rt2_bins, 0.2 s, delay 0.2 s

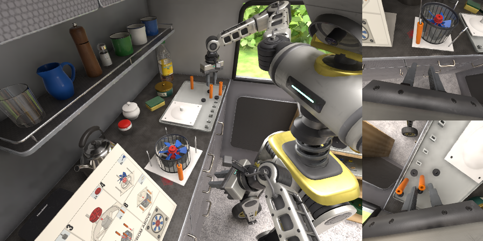R 145 -547 962, 0 0 -100, 97 24 0, 28. L 306 -3 930, 48 -51 -71, -73 -68 0, 30. Base. Camera 441 306 1491, -10 -74 -66, -98 20 -8

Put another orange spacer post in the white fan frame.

0 128 129 120 128 128 128 189 128 128 128 128 128 128 184 128 128 128
